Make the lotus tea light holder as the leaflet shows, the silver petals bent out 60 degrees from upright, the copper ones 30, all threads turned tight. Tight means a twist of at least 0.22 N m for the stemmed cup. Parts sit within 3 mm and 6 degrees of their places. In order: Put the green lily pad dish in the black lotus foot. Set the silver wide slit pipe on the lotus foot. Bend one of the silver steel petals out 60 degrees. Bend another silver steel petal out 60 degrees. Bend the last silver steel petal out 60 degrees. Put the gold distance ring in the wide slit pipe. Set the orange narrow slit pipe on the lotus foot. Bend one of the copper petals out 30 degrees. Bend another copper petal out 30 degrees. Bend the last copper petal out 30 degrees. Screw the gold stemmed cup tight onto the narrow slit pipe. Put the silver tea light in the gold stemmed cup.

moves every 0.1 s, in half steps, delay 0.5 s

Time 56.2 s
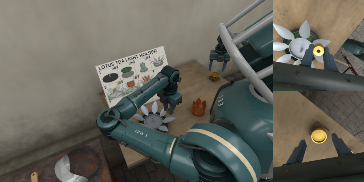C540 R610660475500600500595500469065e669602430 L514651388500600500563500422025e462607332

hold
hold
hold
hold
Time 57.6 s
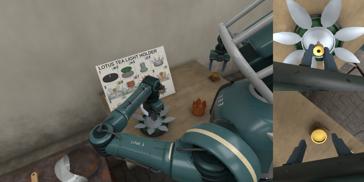C540 R610660475500600500595500469065e669602430 L501662389499600500563500422025e460612326

hold
L500504500
hold
hold
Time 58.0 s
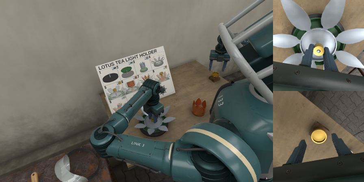C540 R610660475500600500595500469065e669602430 L501668389499600500563500422025e460615326

L500502500500500500537
hold
hold
hold
hold
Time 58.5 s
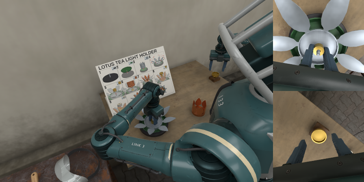C540 R610660475500600500595500469065e669602430 L501669389499600500563500422025e460616326

hold
L500488500e499490502
L502470501e499478506
L505456503
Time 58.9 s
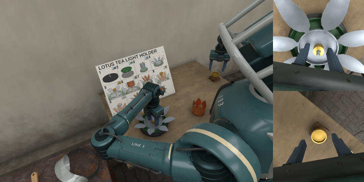C540 R610660475500600500595500469065e669602430 L501670389499600500563500422052e460616326

L513454505500498500500
L536460510500496500500
L565468518500492500500
L591474525500490500500
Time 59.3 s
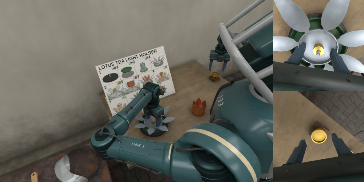C540 R610660475500600500595500469065e669602430 L501668389499600500563500422062e460614326

L608478532500488500500
L616480532500488500500e562490589
L618484533500488500500e570488587
L616488532501488498500e577488581
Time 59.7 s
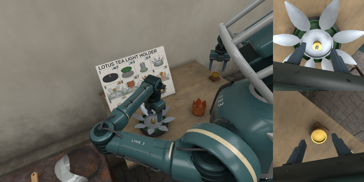C540 R610660475500600500595500469065e669602430 L506659390500600500564500423062e462611332

L619492531501488498500
L615494531503488499500
L608498530502488501500
L587504523502490501500
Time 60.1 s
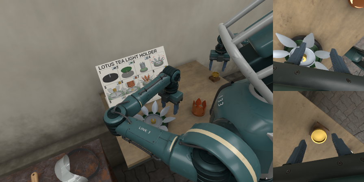C540 R610660475500600500595500469065e669602430 L529655396499600499571500429062e474609350

L560510516501494498500
L531512510501496498500
L512506504
hold
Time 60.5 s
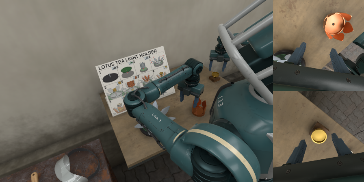C540 R610660475500600500595500469065e669602430 L553653403499600500577500436062e493607365

L500500500
hold
L500502500500500500528
L498506499
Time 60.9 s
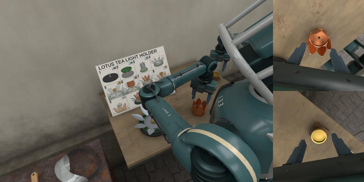C540 R610660475500600500595500469065e669602430 L564655405499600499580500440062e500608368

L498508499
L498510499
L498510499
L498510499
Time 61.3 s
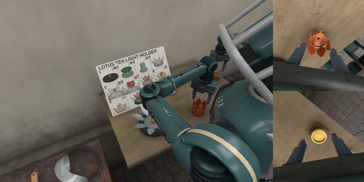C540 R610660475500600500595500469065e669602430 L565655406500600500580500440063e500608368

L500512500
L500516500
L500530500
L500550500
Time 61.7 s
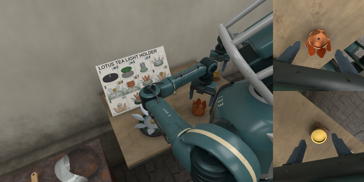C540 R610660475500600500595500469065e669602430 L564657405500600500580500440090e500609368

L501562498500502500500
L500560500
L498548499
L498530499
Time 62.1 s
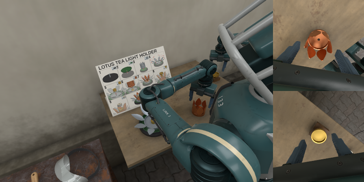C540 R610660475500600500595500469065e669602430 L564661405500600500580500440090e500611368

L500516500
hold
hold
hold
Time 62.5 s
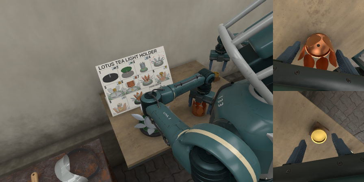C540 R610660475500600500595500469065e669602430 L564673405500600499579500439090e500617367

L500500500500500500460
L500500500500500500460
L500500500500500500460
L500500500500500500460
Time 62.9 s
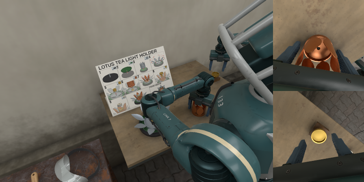C540 R610660475500600500595500469065e669602430 L564675405500600500579500439090e500619367

L501500498500500500460
L500500500500500500490
L498490499500500500490
L497472501500502500490
L486448497500506500500e485466499
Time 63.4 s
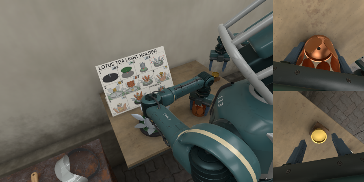C540 R610660475500600500595500469065e669602430 L564675405500600500579500439070e500619367

L468428492500510500500
L440422484500512500500
L415430478498514499500
L394444474498514499500
L381456469498514499500
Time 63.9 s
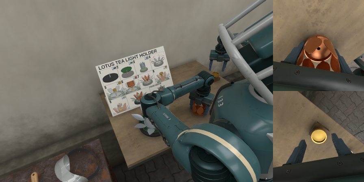C540 R610660475500600500595500469065e669602430 L564671405500600500579500438070e499615367

L378470465499516502500
L375478466499516502500
L375486466499516502500
L375496466497516501500
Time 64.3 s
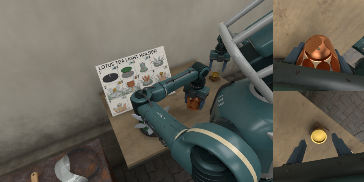C540 R610660475500600500595500469065e669601430 L550656402500600500572500431070e484608359

L392510470498514499500
L416524476498510499500
L447534485499508502500
L472540492
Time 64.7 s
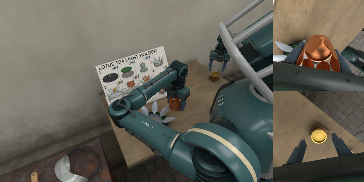C540 R610660475500600500595500469065e669601430 L524650395500600500564500423070e467606342

L490532497500502500500
L498518499
L500506500
hold
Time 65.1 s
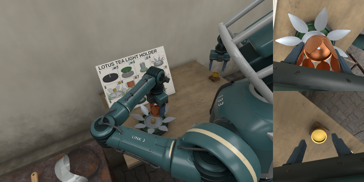C540 R610660475500600500595500469065e669601430 L503653389500600499557499418070e460609328

hold
hold
L499506502
L499512502
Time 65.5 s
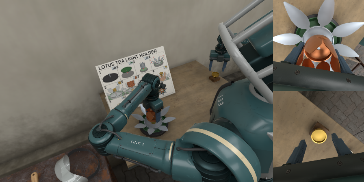C540 R610660475500600500595500469065e669601430 L501659389500600499555500417070e459611326

L499512502
L500510500
L500512500e500500500
L500514500
L500514500
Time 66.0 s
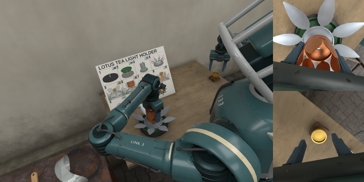C540 R610660475500600500595500469065e669601430 L501660389500600499555500417070e460612326

L501514498
L500508500
hold
hold
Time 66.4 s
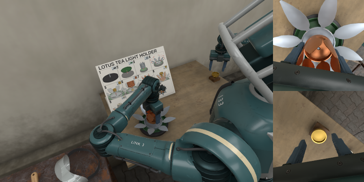C540 R610660475500600500595500469065e669602430 L501663389500600499555500417070e460612326

hold
L500500500500502500512
hold
hold
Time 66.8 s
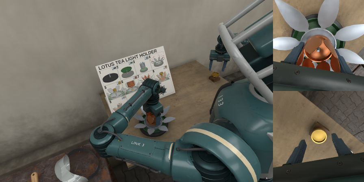C540 R610660475500600500595500469065e669602430 L501665389500600500555500417070e460613326

hold
L500490500
L500472500
L500448500
L502426501500498500500
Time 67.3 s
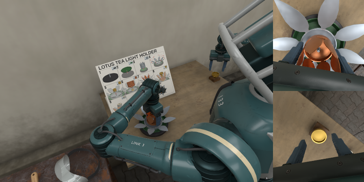C540 R610660475500600500595500469065e669602430 L501665389500600500555500416082e460613326

L502424501
L499442502
L499466502
L500486500
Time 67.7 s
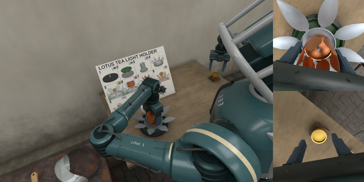C540 R610660475500600500595500469065e669602430 L501661389500600500555500416082e459611327

hold
hold
L500500500
L500500500500500500460
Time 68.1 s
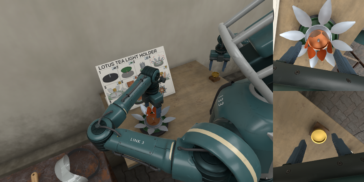C540 R610660475500600500595500469065e669602430 L501648389500600500555500417082e459605328

L500500500500500500460
L500500500500500500461
hold
hold
hold
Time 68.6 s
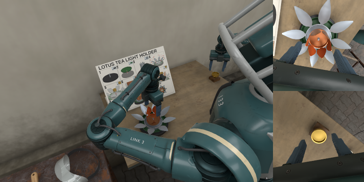C540 R610660475500600500595500469065e669602430 L501647389500600500555500417082e459605328

hold
hold
L500506500
L500516500
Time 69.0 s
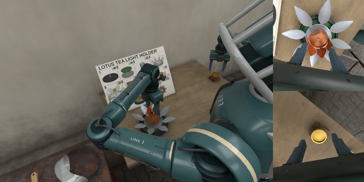C540 R610660475500600500595500469065e669602430 L501647389500600500555500417047e459605328

L498522499
L498522499
L501516498
L501508498
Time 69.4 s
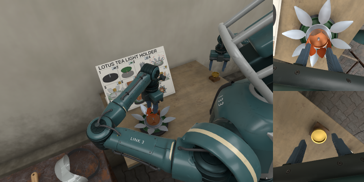C540 R610660475500600500595500469065e669602430 L501647389500600500555500417040e459605328

hold
hold
hold
L499500502500500500540
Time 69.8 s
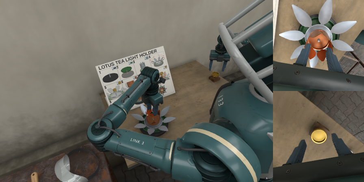C540 R610660475500600500595500469065e669602430 L501651389500600500555500417040e459607327

L499500502500500500540
L500502500500500500540
L500502500500500500540
L500504500500500500537
L500506500e500496500
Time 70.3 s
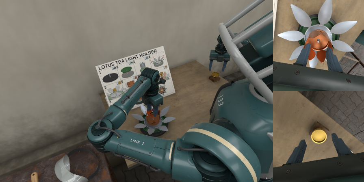C540 R610660475500600500595500469065e669602430 L501651389500600500555500417042e459608327

L500506500
L500504500
hold
hold
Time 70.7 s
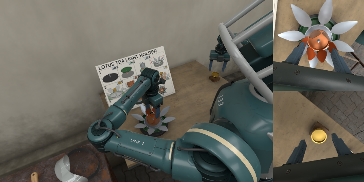C540 R610660475500600500595500469065e669602430 L501652389500600500555500417076e459608327

L500502500500500500490
L500502500500500500490
L500502500500500500460
L500500500500500500460
hold
